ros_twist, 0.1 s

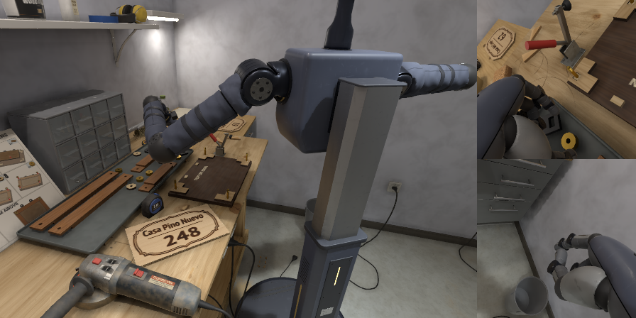R 452 -426 137, 0 0 -100, 98 20 0, 0, tips 33 78 94, 29 109 122, 5 40 64, -10 38 59, -22 37 54. L 476 419 108, -1 -1 -100, -59 81 0, 30, tips 15 -15 124, 15 -77 125, 6 -43 74, -10 -40 66, -21 -40 59. Base. Camera -638 480 586, 86 -26 -45, -27 -96 4

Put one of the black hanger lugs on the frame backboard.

right_twist: {linear: {x: 0.000, y: 0.000, z: 0.000}, angular: {x: 0.00, y: 0.00, z: 0.00}}
right_gripper: {position: 0.000}
right_thumb: {thumb_x: 0.000, thumb_y: 0.000, thumb_z: 0.000}
right_index: {index_x: 0.000, index_y: 0.000, index_z: 0.000}
right_middle: {middle_x: 0.000, middle_y: 0.000, middle_z: 0.000}
right_ring: {ring_x: 0.000, ring_y: 0.000, ring_z: 0.000}
right_little: {little_x: 0.000, little_y: 0.000, little_z: 0.000}
left_twist: {linear: {x: 0.228, y: -0.032, z: -0.026}, angular: {x: 0.01, y: 0.01, z: -0.38}}
left_gripper: {position: 0.029}
left_thumb: {thumb_x: 0.000, thumb_y: 0.000, thumb_z: 0.000}
left_index: {index_x: 0.000, index_y: 0.000, index_z: 0.000}
left_middle: {middle_x: 0.000, middle_y: 0.000, middle_z: 0.000}
left_ring: {ring_x: 0.000, ring_y: 0.000, ring_z: 0.000}
left_little: {little_x: 0.000, little_y: 0.000, little_z: 0.000}
cmd_vel: {linear: {x: 0.000, y: 0.000}, angular: {z: 0.00}}
